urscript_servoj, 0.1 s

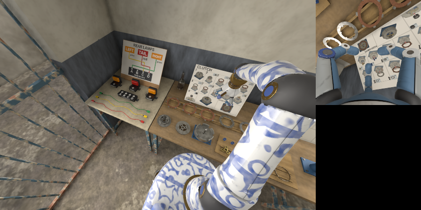R joints 3 30 6 93 -12 44 -17, 610 -12 1018, 25 -9 -97, 87 45 18, 48, tips 0 -32 133, 27 16 133, -27 16 133. Torso joints 568. Base. Camera 6 182 1583, 54 25 -81, 42 -91 0
servoj([0.0560, 0.5153, 0.1006, 1.6264, -0.2044, 0.7651, -0.3005])
rq_move(169)
set_thumb([0.000, -0.032, 0.133])
set_index([0.027, 0.016, 0.133])
set_middle([-0.027, 0.016, 0.133])
set_torso([0.568])
set_base([0.000, 0.000, 0.0000])

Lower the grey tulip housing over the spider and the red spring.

servoj([0.0554, 0.5137, 0.1005, 1.6282, -0.2047, 0.7644, -0.2997])
set_middle([-0.028, 0.016, 0.133])
set_base([0.003, 0.049, -0.0001])
